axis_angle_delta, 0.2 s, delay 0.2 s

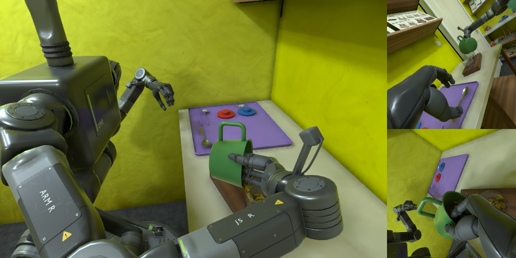R 448 -167 215, -75 66 -10, 62 63 -48, 0, tips 16 38 124, 20 53 126, 4 49 124, -12 48 121, -28 59 109. L 224 328 154, 38 -43 -82, -55 61 -57, 52, tips 15 -13 125, 24 -80 125, 6 -80 125, -10 -40 66, -21 -39 60. Base. Camera 364 -582 541, -3 87 -50, 100 -1 -8

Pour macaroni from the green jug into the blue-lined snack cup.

right position: 0.0 0.3 0.0; rotation: 0.69 0.70 -0.18 1.3; gripper: 0.0; thumb: -0.1 3.0 -1.5; index: -0.1 -2.2 -1.0; middle: 0.0 -0.3 -0.1; ring: 0.1 -0.2 -0.1; little: 0.0 0.0 0.0
left position: 0.1 0.0 0.0; rotation: -0.98 0.16 0.15 0.1; gripper: 5.2; thumb: 0.0 0.0 0.0; index: 0.0 0.1 0.0; middle: 0.0 0.0 0.0; ring: 0.1 0.0 0.0; little: 0.1 0.0 0.0
base: 0.0 0.0 0.0
